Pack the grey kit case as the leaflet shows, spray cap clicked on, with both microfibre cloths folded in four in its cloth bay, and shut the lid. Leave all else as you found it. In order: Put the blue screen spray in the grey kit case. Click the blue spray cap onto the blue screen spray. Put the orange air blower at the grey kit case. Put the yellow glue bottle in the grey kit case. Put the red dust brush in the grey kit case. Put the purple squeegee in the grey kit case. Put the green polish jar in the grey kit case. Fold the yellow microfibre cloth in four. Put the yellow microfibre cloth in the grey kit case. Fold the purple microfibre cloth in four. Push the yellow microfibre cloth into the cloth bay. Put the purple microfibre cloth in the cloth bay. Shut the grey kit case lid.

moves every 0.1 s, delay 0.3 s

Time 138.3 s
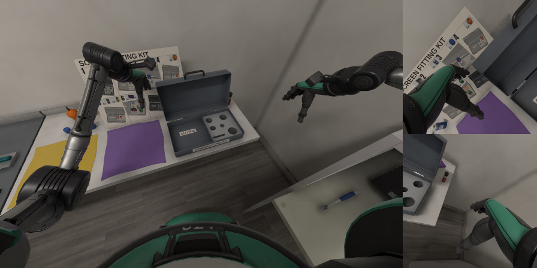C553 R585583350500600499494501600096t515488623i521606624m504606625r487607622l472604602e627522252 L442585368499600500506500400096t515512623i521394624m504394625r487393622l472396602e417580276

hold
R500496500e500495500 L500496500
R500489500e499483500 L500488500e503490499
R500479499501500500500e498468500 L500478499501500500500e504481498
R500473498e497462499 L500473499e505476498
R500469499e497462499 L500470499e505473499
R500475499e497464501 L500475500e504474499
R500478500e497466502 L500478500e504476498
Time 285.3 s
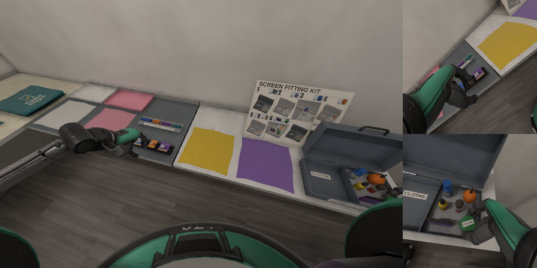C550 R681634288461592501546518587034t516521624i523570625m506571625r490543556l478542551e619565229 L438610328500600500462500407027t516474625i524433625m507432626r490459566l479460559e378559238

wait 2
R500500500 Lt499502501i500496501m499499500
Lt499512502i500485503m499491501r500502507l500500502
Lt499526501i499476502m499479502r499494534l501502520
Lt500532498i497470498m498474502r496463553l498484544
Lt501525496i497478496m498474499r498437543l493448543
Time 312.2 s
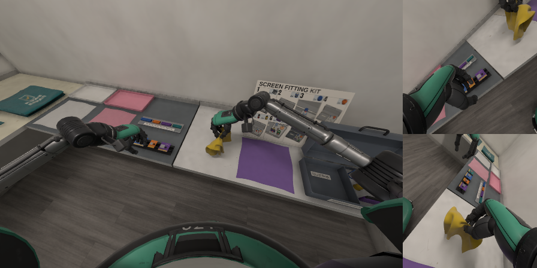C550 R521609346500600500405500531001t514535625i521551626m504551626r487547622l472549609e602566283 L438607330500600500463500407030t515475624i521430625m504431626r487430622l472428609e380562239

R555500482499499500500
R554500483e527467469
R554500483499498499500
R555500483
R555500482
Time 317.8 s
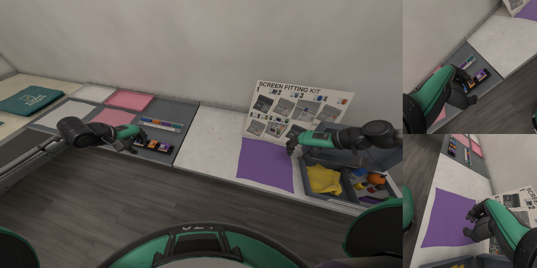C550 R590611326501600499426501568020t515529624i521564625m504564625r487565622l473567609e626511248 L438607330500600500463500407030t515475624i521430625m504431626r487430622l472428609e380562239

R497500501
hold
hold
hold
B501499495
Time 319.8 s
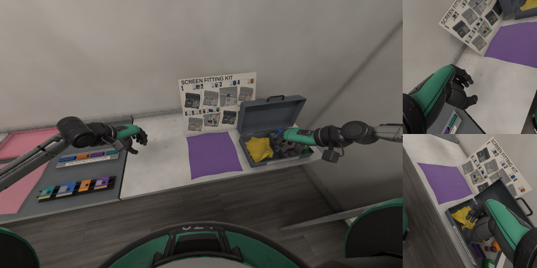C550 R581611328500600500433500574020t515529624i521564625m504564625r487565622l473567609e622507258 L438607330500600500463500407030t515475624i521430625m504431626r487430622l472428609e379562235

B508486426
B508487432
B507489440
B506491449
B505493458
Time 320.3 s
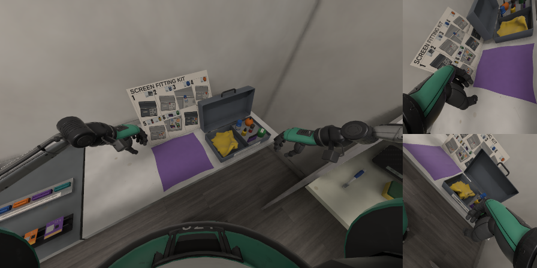C550 R580611328500600500433500574020t515529624i521564625m504564625r487565622l473567609e622507257 L438607330500600500463500407030t515475624i521430625m504431626r487430622l472428609e379562235

B504494468
B503496479
B501498490
hold
hold
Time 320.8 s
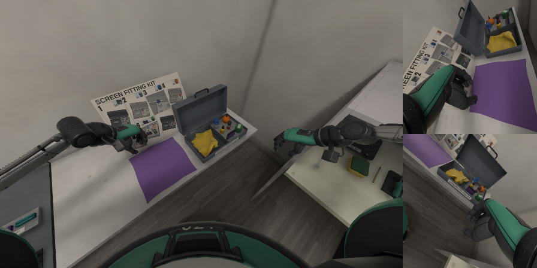C550 R581611328500600500433500574020t515529624i521564625m504564625r487565622l473567609e623507255 L438607330500600500463500407030t515475624i521430625m504431626r487430622l472428609e379562238

hold
hold
hold
hold
Re502504497
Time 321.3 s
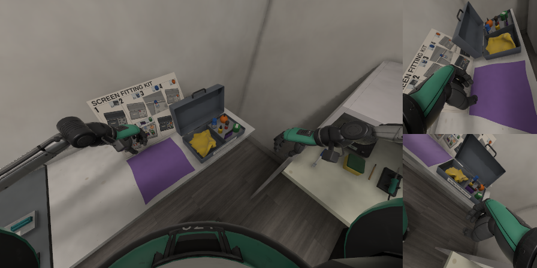C550 R581611328500600500433500574020t515529624i521564625m504564625r487565622l473567609e624507255 L438607330500600500463500407030t515475624i521430625m504431626r487430622l472428609e380562239

Re505510492
Re506516490
Re506518489
Re505517490
Re505516489
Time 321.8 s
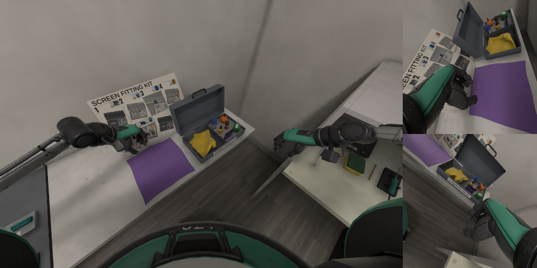C550 R581611328500600500433500574020t515529624i521564625m504564625r487565622l473567609e625509253 L438607330500600500463500407030t515475624i521430625m504431626r487430622l472428609e380562239

Re504515490
Re503514492
Re502511494
hold
hold
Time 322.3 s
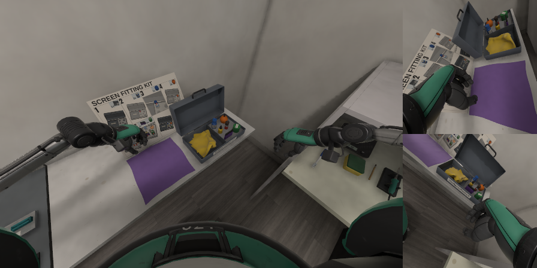C550 R581611328500600500433500574020t515529624i521564625m504564625r487565622l473567609e627517248 L438607330500600500463500407030t515475624i521430625m504431626r487430622l472428609e380562239

hold
R486501503500499500500t500495500i500505500m500505500r500505500l500505500 L498502498500495500500t500505500i500495500m500495500r500495500l500495500
R469502505500498500500t500490500i500510500m500511500r500510500l500510500 L496505495500488499500t500511500i500490500m500489500r500489500l500490500
R451503508500496501500t500485500i500515500m500515500r500511500l500513500 L495508492500481499500t500511500i500490500m500489500r500489500
R441504510500495501500t500488500i500512500m500512500r500512500l500510500 L493511490500477499500l500493500
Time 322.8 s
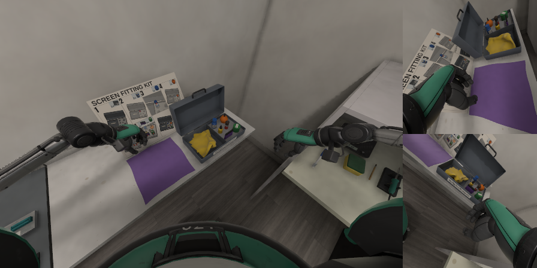C550 R580611328500600500433500574020t515529624i521564625m504564625r487565622l473567609e628520246 L438607330500600500463500407030t515475624i521430625m504430626r487430622l472428609e380562239

R435504512500495501500l500507500 L493511489500474499500i500497500
R434504512500495500500 L492512489500473499500
R434504512500495500500e474560533 L492512489500473499500
R434504511500495500500 L492513489500473499500
R434504511500495501500 L492517488500473499500
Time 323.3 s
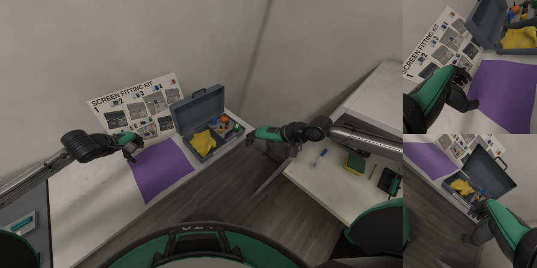C550 R553613333499600498428500569053t515513625i521581625m504581626r487581622l472583610e626541254 L435611326502600501500501400053t515487624i521419625m504419626r487418622l472416610e381565234

R434505511500495501500 L492523488500474499500
R434505511500495501500 L492533487500477499500
R434504511500495501500 L492541488500481499500
R434504511500495501500 L494539490500488500500
R434505511500495501500 L497529494
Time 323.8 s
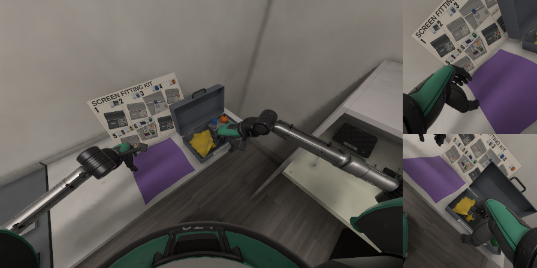C550 R520616338499600497422501562054t515512624i521581625m504581626r487582622l472584610e609568272 L431620320504600503545501411054t515487624i521419625m504418626r487418622l472416610e388575228

R434507511500495501500 L499516497
R436510511500496501500
R443522510501496501500
R454535508501497501500 L500500500
R471540505
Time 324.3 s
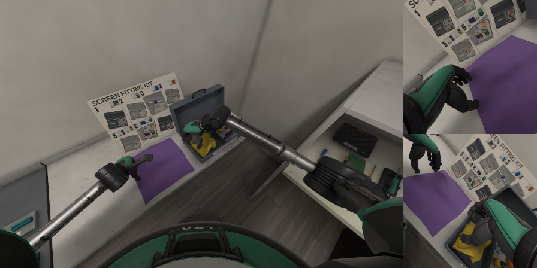C550 R486619343498600496416501555054t515512624i521581625m504581626r487582622l472584610e582579288 L429635317504600504557501418054t515487624i521419625m504418626r487418622l472416610e394581222

R485534503
R496521501
hold
hold
hold
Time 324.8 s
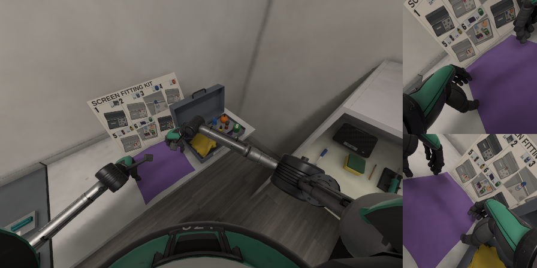C550 R469634346498600496415501552054t515512624i521581625m504581625r487582622l472584610e562582291 L429635317504600504557501418054t515487624i521419625m504418626r487418622l472416610e395581222

hold
hold
R500502500 L500501500
R501510501500499501500 L500509500500499500500
R501518502500498501500 L499518499
R502522503 L499522499499499500500
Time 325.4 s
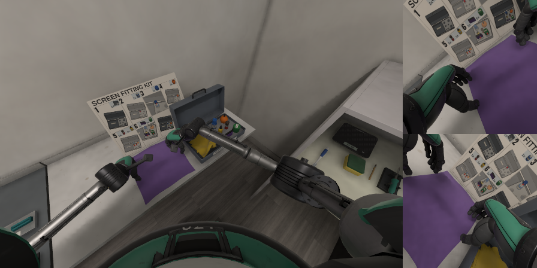C550 R469635346497600496415500552054t515512624i521581625m504581625r487582622l472584610e561582291 L429635317504600504557501418054t515487624i521419625m504418626r487418622l472416610e394581222

R501521502500499500500 L499520500499499500500
R501515501 L500514500
R500508500 L500508500
R500504500 L500505499
R500505500
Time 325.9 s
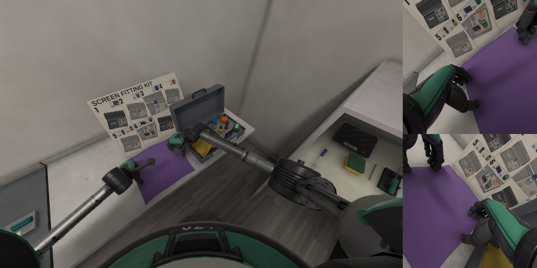C550 R469644347497600496414499550054t515512624i521581625m504581626r487582622l472584610e560584290 L428644316504600503558500419054t515487624i521419625m504418626r487418622l472416610e397583222

hold
R501505500t501501500
Lt500501500
hold
Lm501499501
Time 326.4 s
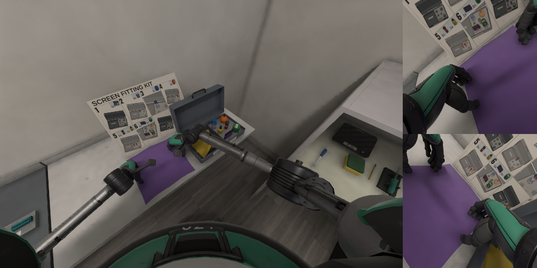C550 R469645348497600496414499550055t514511624i521581625m504581625r487582622l472584610e558584290 L428644317503600504558501419054t515487624i521419625m504419625r487418622l472416610e397584222

R501505500499500500500t501502500
R501505500499500499500 L500504499500500499500
R501504500t501506500i500495500m500495500r500495500l500497500 Lt500495500i500505500m500504501r500505500l500504500
hold
Rt500505500i500495500r500495500l500497500 L501504499i500505500m500505500r500505500l500503500
R501505500t500505500i500495500m500495500r500494500l500497500 Lt500496500i500505500m500505500r500505500l500503500
Ri500495500r500494500l500497500 Lt500496500i500505500m500505500r500505500l500504500
Ri500495500m500496500r500494500l500497500 Lt500496500i500505500m500504500r500505500
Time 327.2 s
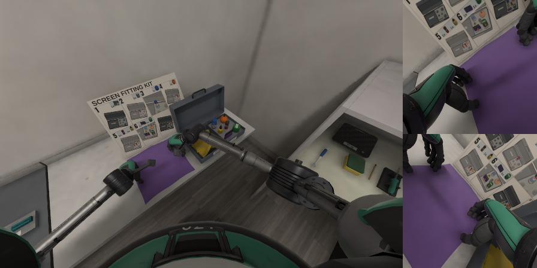C550 R469645348497600496414500550048t515514624i521577625m504578625r487578622l473581610e558584290 L428644317504600505558502419049t515485624i521422625m504421625r487422622l472419610e397584222

Rt500505500i500495500m500496500r500494500l500497500 Lt501496500i500505500m500504500r500506500l500504500
Rt500505500i500495500m500496500r500494500l500497500 Lt501495500i500505500m500504501r500506500l500504500
R501504500t500506500i500495500m500496500r500494500l500497500 Li500505500m500504501r500506500l500504500
Ri500495500m500496501r500494500l500497500 Lt500495500i500505500m500504501r500506500l500505500
Rt500506500i500494500m500496501r500494500l500496500 Lt500495500i500505500m499504500r500506500l500505500
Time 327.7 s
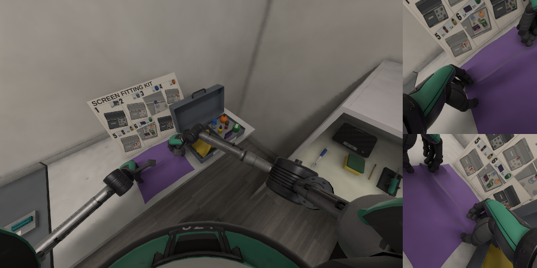C550 R469645348498600495414500550041t515516624i521570625m504572625r487569622l472577610e558583290 L429644317504600504558501419039t514482624i521430625m504427625r487430622l472424610e397584222

Rt500506500i500494500m500495500r500494499l500496500 Lt500495500i500505500m499504500r500506500l500505500
R501505500t500506500i500494500m500495500r500494499l500496500 Lt500494500i500505500m500504500r500506500l500506500
Rt500507500i500494500m500495500r500494500l500495500 Lt500494500i500505500m500504501r500506500l501506500
Rt500507500i500494500m500495500l500495500 Lt500493500i500505500m500504501r500506500l501506500
R501505501t500508500i500493500m500495500r500495500l500494500 Lt500493500i500506500m500504501r500506500l500506500
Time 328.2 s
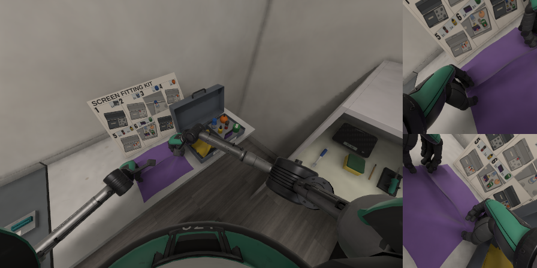C550 R469645348497600495414500550029t515520625i521562626m504566625r487559622l472571610e558583290 L429644317504600504558501419027t515477625i521438625m504433625r487440622l472432610e397584222

Rt500508500i500493500m500495500r500494500l500494500 Lt500493500i500506500m500505500r500506499l500506500
Rt500503499i500493498m500495500r500494500l500494500 L499504499t500493499i500506499m500505500r500506499l500506500
Ri500494498m500495500l501493499 Lt500493499i500507499m500505500l500506500
R501504500m500495500l501493499 Lt500493500m500504500l500506499
R501504500m500495500l500494500 Lm500504500l500505499
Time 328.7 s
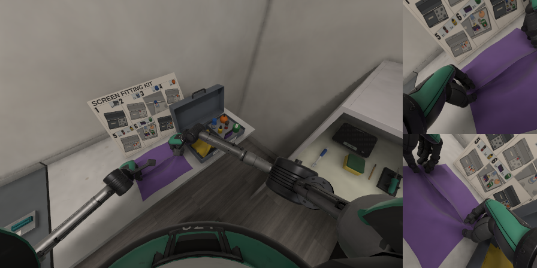C550 R469645348498600495414500550014t515526625i521553626m504558626r487551622l472562610e558583290 L428644317504600504558501419012t515470625i521446626m504441625r487449622l472442610e397584222

Rm500495500l500495500 Lt500499499m500505500
R501505500m500495500l500495500 Lm500505500
Rt500505500i500501501m499500500 Lm500505500
Rt501511498i500499499m500500499 Lt500496499i500499500m500499500
Rt502517496i499496498m500499498 Lt501490498i499502499m500500499
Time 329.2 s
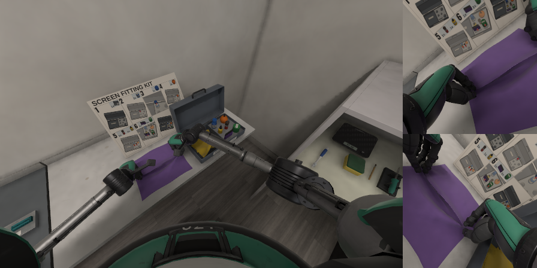C550 R469645348497600495414500550005t515527624i521544623m504550625r487547622l472553609e558584290 L429644317504600504558501419002t515466625i522451625m504447625r487453621l472450609e397584222

Rt501517496i499495498m500497499 Lt501485496i499504498m500501499
Rm500497499 Lt502483495i499507498m500503499
R501504501t501514496i499493497 L499504500
Rt501515496m500496499
Li499508497
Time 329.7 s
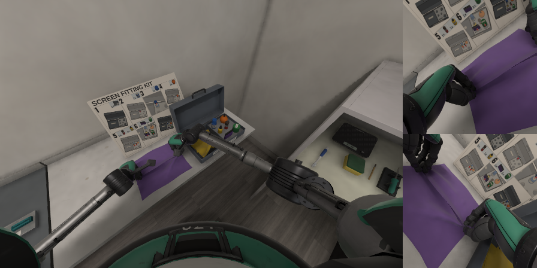C550 R469645348498600495414500550001t515532624i521546624m504549624r487547622l472549609e558584290 L428644317504600504558501419000t515465624i521452625m504448625r487453621l472451609e397584222

hold
Lt502485495m500504499
R501502501m501496498 L499502500
R500490501 L499489501t502484495
R498475502 L498475502
R496465502t501515495 L499466504i499508497
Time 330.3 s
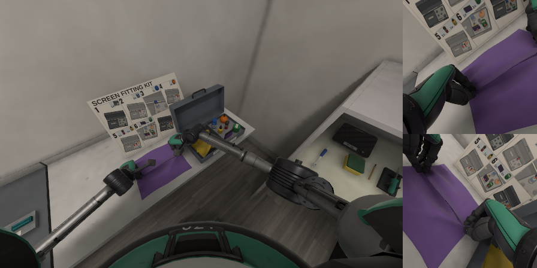C550 R469645348497600495414500550000t515532624i521546624m503548625r487547622l472549609e558584290 L429644317504600504558501419000t515464624i521452625m504449625r487453621l472451609e397584222

R497466501 L499467503
R498478501 L500479502t502487495m501503498
L500491501
hold
Lm500503499
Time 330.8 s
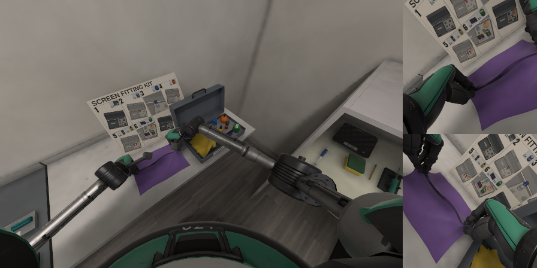C550 R468634348498600495414500550000t515532624i521546624m504548625r487547622l472549609e560581292 L428633318504600504558501419000t514461624i521452625m504450625r487453621l472451609e395582223

hold
hold
hold
R502512499 L501509497
R503525498 L502517495t502495498i500501499m500497500r500495501l499496502
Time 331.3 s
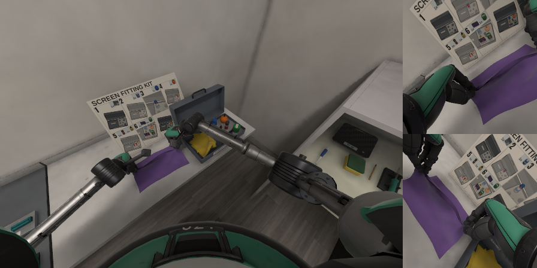C550 R468632348498600495414500550000t515532624i521546624m504548625r487547622l472549609e560581292 L428631318504600504558501419000t514460624i521452625m504451625r487453621l472451609e395582223

R504532497 L502515495t502511501i501485502m500484502r499481502l497483503
R502528497500500501500 Lt502526502i501469503m500474502r499474501l500470501
R502518499 Lt501528502i501472501m500474500r500476500
Li499484499r501487499
Li499492498m500492499r501490499l502493498
